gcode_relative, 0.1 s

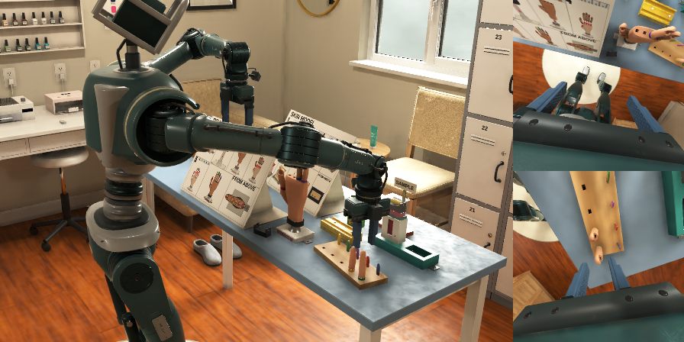R 529 -343 127, -1 0 -100, 100 2 -1, 36. L 336 65 356, 0 0 -100, 21 -98 0, 110. Base. Camera -262 -1443 806, 38 86 -35, 92 -40 1

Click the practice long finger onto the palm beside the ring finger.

T1 G91 G1 X-0.6 Y-0.9 Z-11.2 A-0.6 B-0.3 C0.1 S36.0
